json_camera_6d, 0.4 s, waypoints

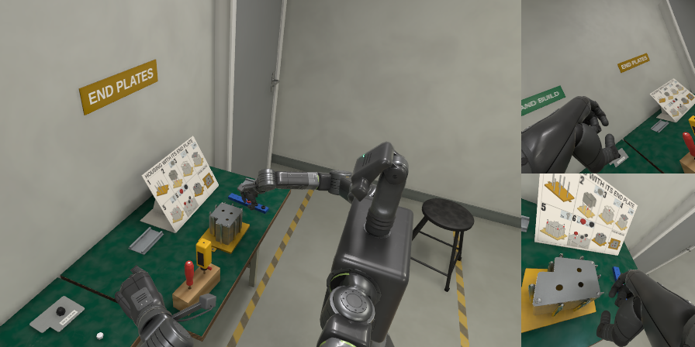R -57 139 1588, -10 84 53, -48 -50 72, 14, tips 17 26 107, 17 67 108, 6 43 74, -10 40 66, -21 39 60. L -262 263 837, -28 28 92, 55 83 -9, 7, tips 18 -31 106, 18 -63 108, 6 -44 74, -10 -40 66, -21 -39 60. Base. Camera 1138, 7 -84 -54
{"right": {"position": [-0.057, 0.139, 1.588], "rotation": [-0.869, 0.187, -0.457, -0.485, -0.503, 0.716], "gripper": 0.014, "thumb": [0.017, 0.026, 0.107], "index": [0.017, 0.067, 0.108], "middle": [0.006, 0.043, 0.074], "ring": [-0.010, 0.040, 0.066], "little": [-0.021, 0.039, 0.060]}, "left": {"position": [-0.262, 0.263, 0.837], "rotation": [0.792, -0.476, 0.384, 0.545, 0.833, -0.092], "gripper": 0.007, "thumb": [0.018, -0.031, 0.106], "index": [0.018, -0.063, 0.108], "middle": [0.006, -0.044, 0.074], "ring": [-0.010, -0.040, 0.066], "little": [-0.021, -0.039, 0.060]}, "base": [0.000, 0.000, 0.000]}

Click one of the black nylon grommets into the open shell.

{"right": {"position": [-0.004, 0.132, 1.728], "rotation": [-0.962, 0.081, -0.261, -0.263, -0.534, 0.803], "gripper": 0.014, "thumb": [0.017, 0.026, 0.107], "index": [0.016, 0.067, 0.108], "middle": [0.006, 0.044, 0.074], "ring": [-0.010, 0.041, 0.066], "little": [-0.021, 0.039, 0.059]}, "left": {"position": [-0.262, 0.263, 0.837], "rotation": [0.791, -0.477, 0.383, 0.546, 0.832, -0.092], "gripper": 0.007, "thumb": [0.018, -0.031, 0.106], "index": [0.018, -0.062, 0.108], "middle": [0.006, -0.044, 0.074], "ring": [-0.010, -0.040, 0.066], "little": [-0.021, -0.039, 0.060]}, "base": [0.000, 0.000, 0.000]}
